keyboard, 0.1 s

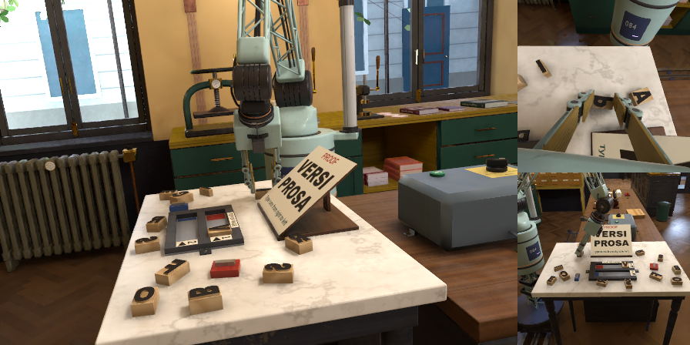R -12 312 1199, 1 86 50, 100 0 -2, 50. Base. Camera 356, -2 23 97, 100 8 0

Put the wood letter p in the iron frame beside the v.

> a2 r10 s4 e1 x6
